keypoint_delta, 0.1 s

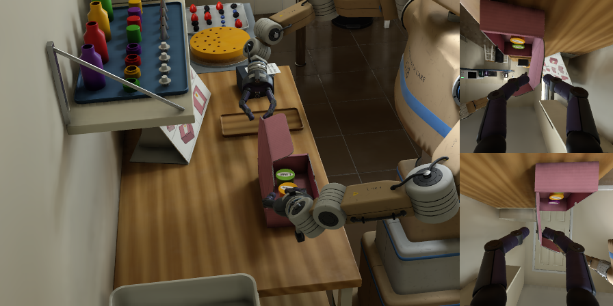R 24 1064 1645, -2 43 -90, 100 0 -3, 23, tips 0 -20 146, 0 20 147. L 67 1058 1273, -21 43 88, -96 7 -26, 23, tips 0 20 146, 0 -20 147. Base. Camera 1237, -3 59 81, 100 6 0

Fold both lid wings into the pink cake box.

R494508481504499499495499499t500499500i500500500 L490512518493495499502500500t500500500i500500500 B500500500
